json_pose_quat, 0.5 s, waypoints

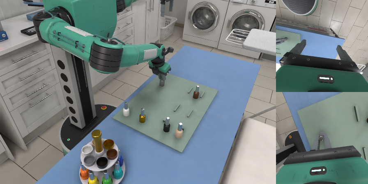R 491 88 62, 7 36 -93, 98 -18 0, 15. L 338 423 309, 1 0 -100, 0 100 0, 110. Base. Camera 881 -823 721, -41 68 -61, 85 52 1
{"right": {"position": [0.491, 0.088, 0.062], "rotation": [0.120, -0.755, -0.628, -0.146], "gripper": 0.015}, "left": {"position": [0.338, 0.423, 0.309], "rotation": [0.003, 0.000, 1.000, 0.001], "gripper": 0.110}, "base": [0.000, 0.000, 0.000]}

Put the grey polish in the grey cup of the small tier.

{"right": {"position": [0.489, 0.039, 0.101], "rotation": [0.120, -0.755, -0.628, -0.147], "gripper": 0.000}}
